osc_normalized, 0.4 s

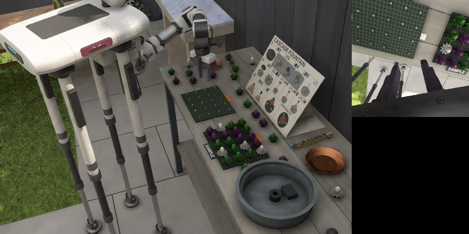R 392 -326 1034, -1 -1 -100, 9 -100 1, 38. Base. Camera -568 -1480 1959, 45 66 -60, 78 -62 -10

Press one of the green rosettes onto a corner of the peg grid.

[0.504, 0.251, -0.188, 0.004, -0.001, 0.058, 0.31, 0.000, 0.000, 0.000]
